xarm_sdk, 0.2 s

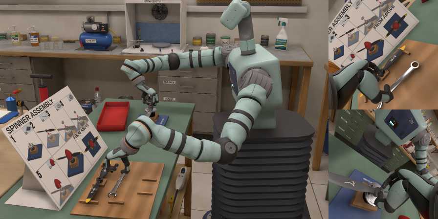R 496 -62 89, 0 0 -100, -87 50 0, 5, tips 15 26 90, 15 50 93, 5 37 53. L 588 466 47, 1 0 -100, -98 19 -1, 14, tips 14 -20 91, 14 -58 91, 5 -37 62. Base. Camera 416 1499 683, 1 -93 -36, -100 -1 -1
right.set_servo_cartesian([495.6, -62.1, 88.9, 179.8, 0.0, -120.1])
right.set_gripper_position(55)
right.move_thumb(15.2, 25.7, 90.1)
right.move_index(15.0, 49.8, 92.8)
right.move_middle(5.3, 37.3, 53.5)
left.set_servo_cartesian([588.0, 465.9, 47.1, -179.6, -0.1, -100.7])
left.set_gripper_position(151)
left.move_thumb(14.0, -20.4, 90.8)
left.move_index(14.4, -57.8, 91.5)
left.move_middle(5.3, -36.7, 62.3)
base.move(0.0, 0.0, 0.0)

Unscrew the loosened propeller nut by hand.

right.set_servo_cartesian([496.0, -62.8, 88.0, 180.0, -0.1, -144.4])
right.set_gripper_position(106)
right.move_thumb(14.7, 21.2, 90.1)
right.move_index(14.5, 54.3, 92.3)
right.move_middle(5.4, 37.3, 53.4)
left.set_servo_cartesian([587.9, 465.8, 47.2, -179.6, 0.0, -100.7])
left.set_gripper_position(157)
left.move_thumb(13.9, -20.3, 90.8)
left.move_index(14.8, -58.3, 91.9)
left.move_middle(5.4, -36.8, 62.4)
base.move(0.1, 0.0, 0.0)
